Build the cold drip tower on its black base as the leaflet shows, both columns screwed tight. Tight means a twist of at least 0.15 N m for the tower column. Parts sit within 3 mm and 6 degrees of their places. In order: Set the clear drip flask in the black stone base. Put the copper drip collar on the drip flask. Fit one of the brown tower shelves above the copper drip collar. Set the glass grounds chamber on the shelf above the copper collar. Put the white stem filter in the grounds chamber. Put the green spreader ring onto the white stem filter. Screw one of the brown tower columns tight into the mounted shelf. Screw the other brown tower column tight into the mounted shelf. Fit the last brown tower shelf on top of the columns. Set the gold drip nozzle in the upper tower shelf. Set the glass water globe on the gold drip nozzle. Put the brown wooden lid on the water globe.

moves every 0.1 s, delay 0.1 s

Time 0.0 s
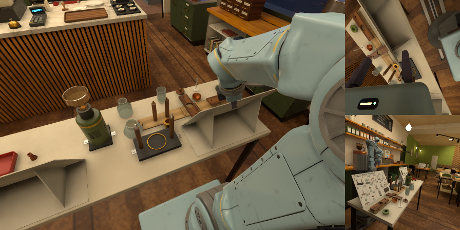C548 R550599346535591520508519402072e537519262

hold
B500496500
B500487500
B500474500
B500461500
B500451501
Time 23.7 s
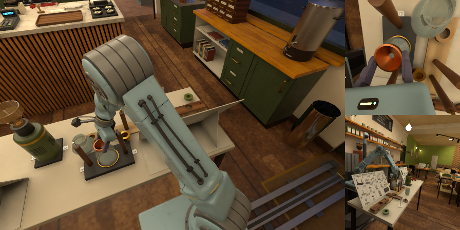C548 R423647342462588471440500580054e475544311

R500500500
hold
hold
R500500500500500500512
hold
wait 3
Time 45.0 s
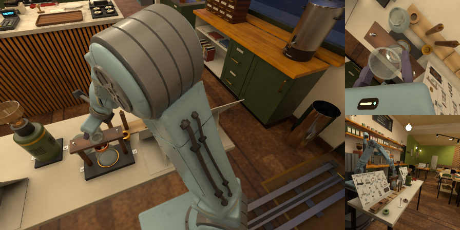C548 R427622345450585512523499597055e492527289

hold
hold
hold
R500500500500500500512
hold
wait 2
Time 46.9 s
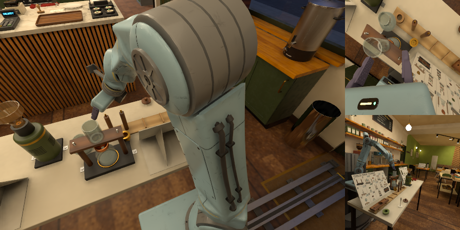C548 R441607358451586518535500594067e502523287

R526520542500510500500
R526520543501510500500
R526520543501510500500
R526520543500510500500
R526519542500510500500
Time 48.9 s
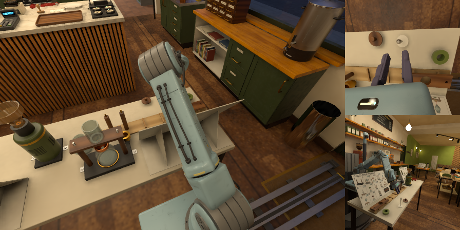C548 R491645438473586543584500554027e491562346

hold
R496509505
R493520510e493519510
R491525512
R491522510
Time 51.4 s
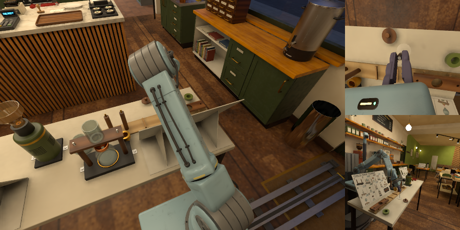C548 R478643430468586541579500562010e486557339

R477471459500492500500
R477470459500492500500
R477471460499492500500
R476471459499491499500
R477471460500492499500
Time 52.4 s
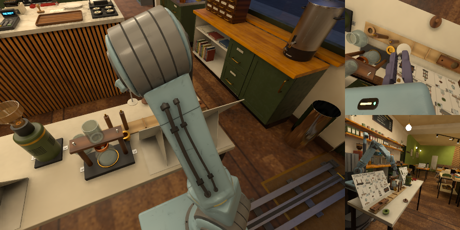C548 R452611385458586529556500583010e492530300

R477470459500492500500
R477471459500492500500
R477471460500492500500
R477471460499491500500
R478471460499491500500
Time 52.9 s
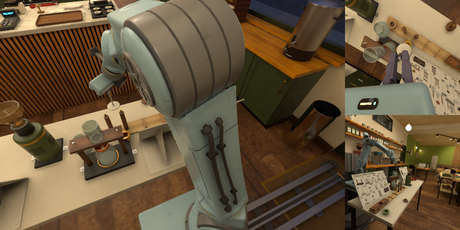C548 R440595363454586523543499590010e502523285

R477471460500492500500
R478474460500492500500
R482493467500491500500
R487512476500491500500
R492523488500494500500
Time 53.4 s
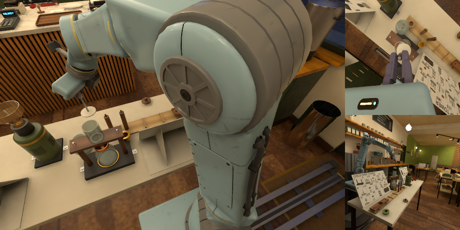C548 R428583342451586515528499596010e510521279

R498523496
R501515500500499500500
hold
hold
hold
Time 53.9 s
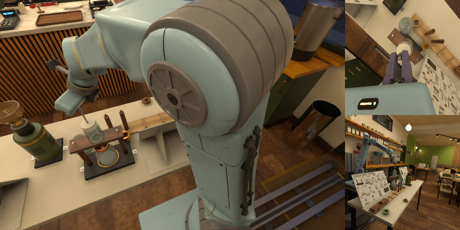C548 R427591338450586512522499598010e507521279

hold
R500502501
R499504501
R499506501
R500506501
R500505501
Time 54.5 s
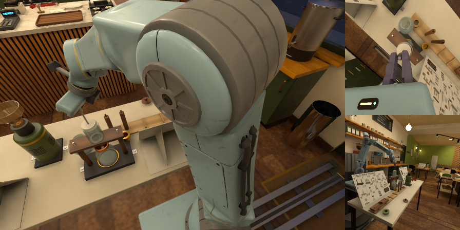C548 R426593339450586512522499598010e506521279

R500505501
R500506500
R500506500
R500506500
R500505500
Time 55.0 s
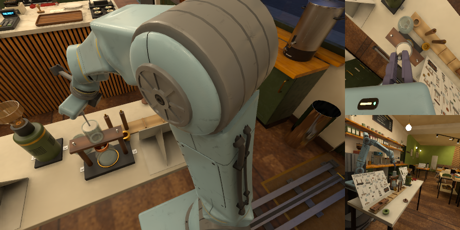C548 R426596339450586512522499598010e505522280

R500505500
R501505500
R500506500
R500506500
R500506500
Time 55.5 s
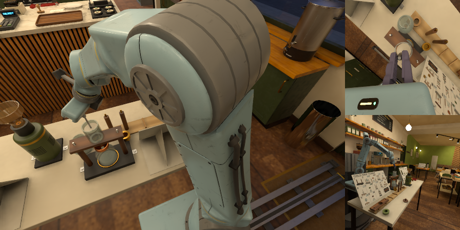C548 R426599339450586512522499598010e504522280

R500505500
R500505500
R500506500
R500506500
R500505500
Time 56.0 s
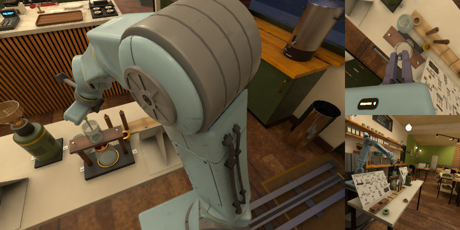C548 R426603339450586512522499598010e502522281

R500505500
R501505500
R500505500
R500505500
R500506500
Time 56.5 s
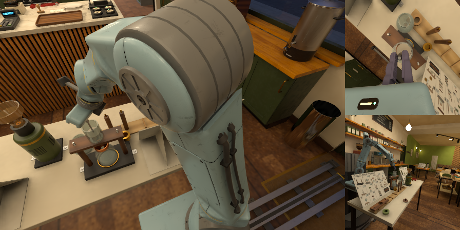C548 R426605339450586512522499598010e501523281

R500506500
R500506500e494501498
R500506499
R500505499
R501505501
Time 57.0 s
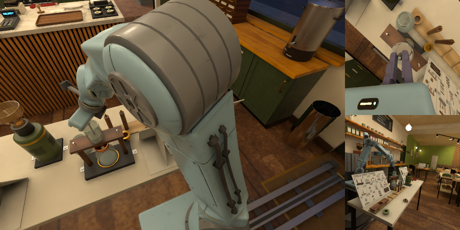C548 R426609339450586512522499598010e499524281

R500505500
R500506500
R500506500
R500506500
R500505500
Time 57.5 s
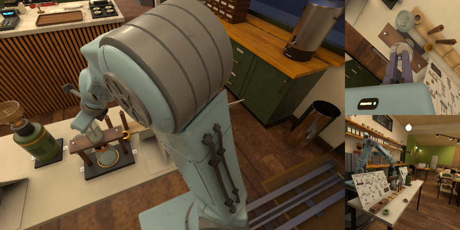C548 R426612339450586512522499598010e497524282

R500500500
hold
hold
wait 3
R500500500500500500512
hold
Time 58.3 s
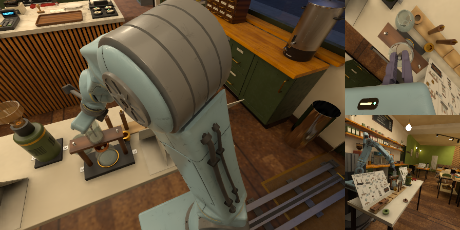C548 R426612339450586512522499598010e497524282

hold
hold
hold
hold
R504490501
R509481504500501500500
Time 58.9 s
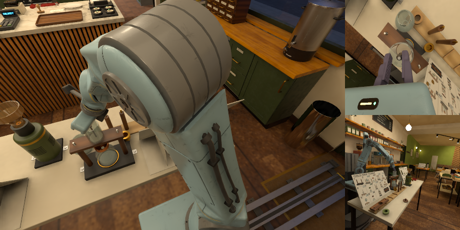C548 R426612339450586512522499598023e497524282

R519481510500503500500
R527489518499507500500
R532502527500510500500
R534515533500511500500
R535521536500512500500
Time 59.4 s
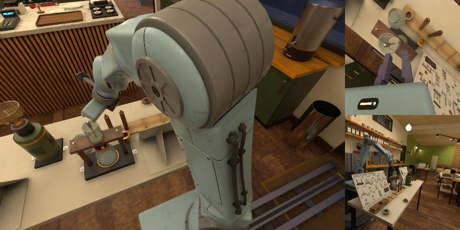C548 R438606347451586516531500595023e505522282

R536521536500513500500
R536521534500513500500
R536521535500512499500
R535521535500512499500
R535521535500512500500
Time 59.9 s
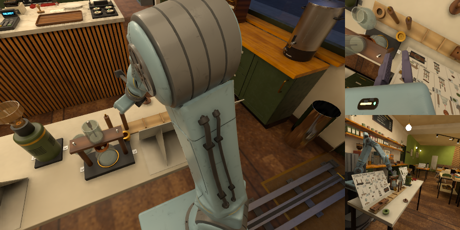C548 R457618366457586526552500585023e501524291

R535521534500512500500
R536521535500513500500
R535520534501512500500
R536520534501512500500e491515530
R536521535500513500500
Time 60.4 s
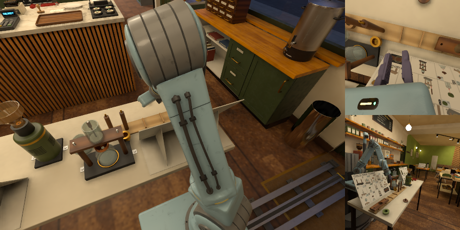C548 R477629385464586536570500571023e496530307

R535521535500512500500
R536520534500512500500
R536520534500512500540
R535521534501512500540
R536521534501512500540
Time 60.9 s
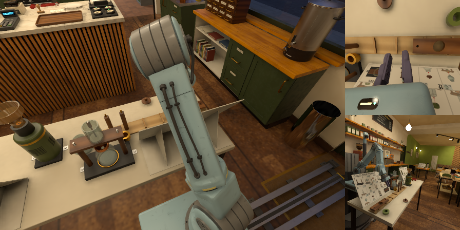C548 R496641404473586543585501553023e493541325

R536520534500512500539
R536520534500513500500
R535520533500512499500
R535520533500512499500
R535520534500512500500
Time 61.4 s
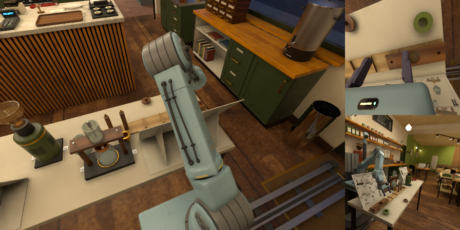C548 R516652423484586548595500532070e496556343

R533519531501511500500
R526515525501509500500
R518510518500507500500
R509505509
hold
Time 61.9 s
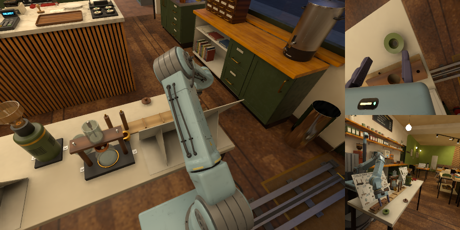C548 R532661438493587550599501513070e500570356

hold
hold
hold
R499510504
R498521508
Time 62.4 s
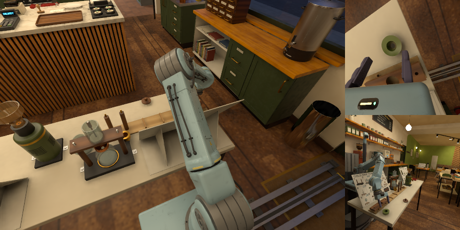C548 R533662439493586550599500513070e500571357

R498526509
R497522509
R497517508
R496512506
R498506503e496508502
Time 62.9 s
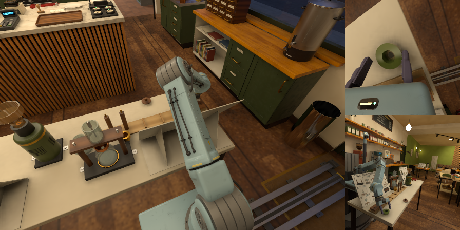C548 R531674443493587550599500512070e501581361

hold
hold
hold
R500500500500500500460
R500500500500500500460
R500500500500500500460
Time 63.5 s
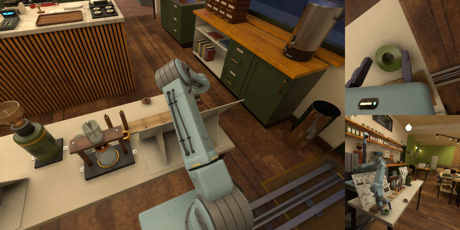C548 R531675444493586550599500513070e500583362

R500500500500500500460
R500500500500500500490
R500500500500500500490
R500500500500500500490
hold
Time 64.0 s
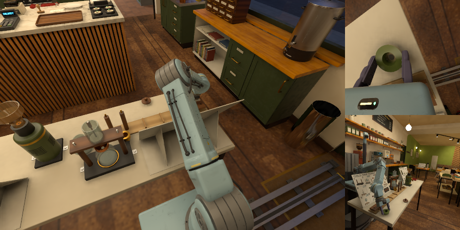C548 R531675444493586550599500513054e500583362

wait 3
R500485500500499500500
R500470500500497500500
R499456499500493500500
R495450497500489500500
R486451487500488500500
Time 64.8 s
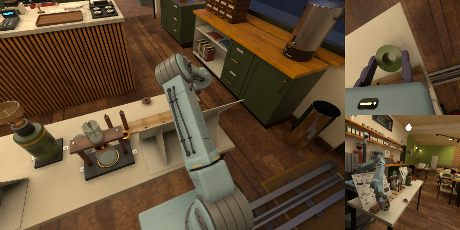C548 R530663444491586550598500518054e501575359

R476459477500487500500
R467469470500487500500
R462477465499488501500
R460481462499488500500
R460481461500488500500
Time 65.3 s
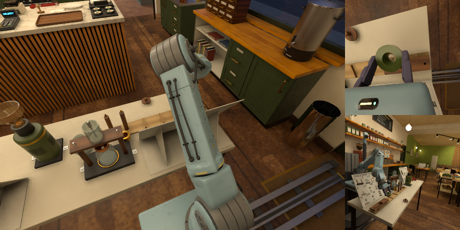C548 R517643431479586546591500540054e499556345

R460481462500489500500
R460482463499489500500
R459482462499488500500
R460482462499488500500
R461482462499488500500
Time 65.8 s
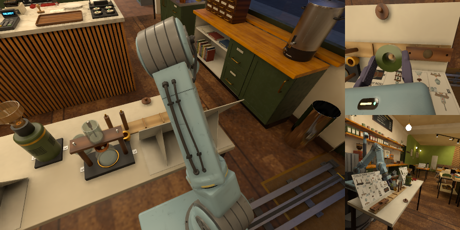C548 R496633410470586541580500559054e495541325

R461482462500488500500
R461481462500488501500
R460481461499488501500
R460481461499488500500e500488467
R461482462500489500500
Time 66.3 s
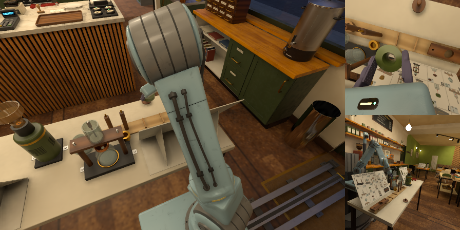C548 R474622389461586533565500576054e496530307

R461481463500489500500
R462481462499488500500
R461481462499488500500
R461481462500489500500
R462481462500488500500
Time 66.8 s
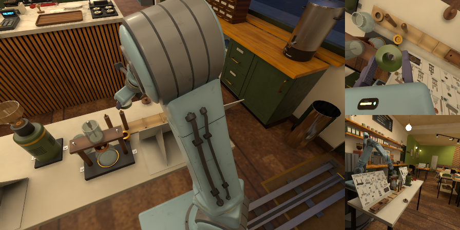C548 R453612369456587523547500588054e499525291

R461481462500488500500
R462482463499488500500
R464484464499489500500
R474494473500492500500
R484504484500495501500
